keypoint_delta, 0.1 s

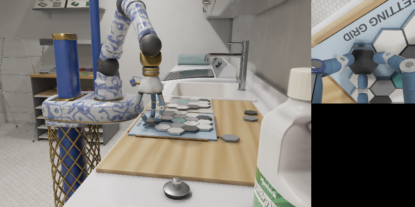R -15 271 902, 1 100 0, 94 -1 35, 36, tips 0 -25 146, 24 13 146, -23 13 146. Base. Camera 328, 0 24 97, 100 0 0

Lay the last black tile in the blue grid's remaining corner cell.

R500502500514499505486500495t500513495i482490491m517491492 B500500500
